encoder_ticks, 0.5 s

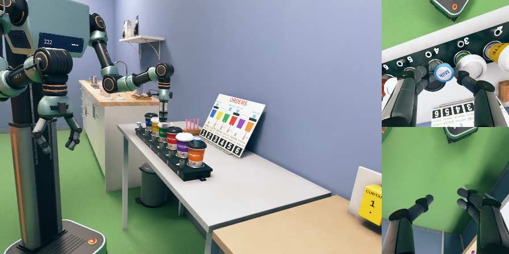R joints 22 21 89 21 -111 -73, 518 -365 203, 0 0 -100, 30 96 0, 45, tips 0 -32 146, 12 31 147, -12 31 147. L joints 20 0 93 0 -113 -59, 512 239 184, 0 0 -100, -51 86 0, 23, tips 0 20 145, 12 -20 147, -12 -20 147. Torso joints 915. Base. Camera 1128 -850 459, -38 89 -24, 91 40 7
2302,2283,3063,2282,780,1217,45,0,-32,146,12,31,147,-12,31,147,2275,2052,3105,2051,766,1376,23,0,20,145,12,-20,147,-12,-20,147,915,0,0,2048

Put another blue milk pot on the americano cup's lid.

2303,2283,3061,2281,781,1216,46,0,-32,146,12,31,147,-12,31,147,2305,2052,3076,2051,765,1376,8,0,16,144,12,-16,146,-12,-16,146,915,0,0,2048
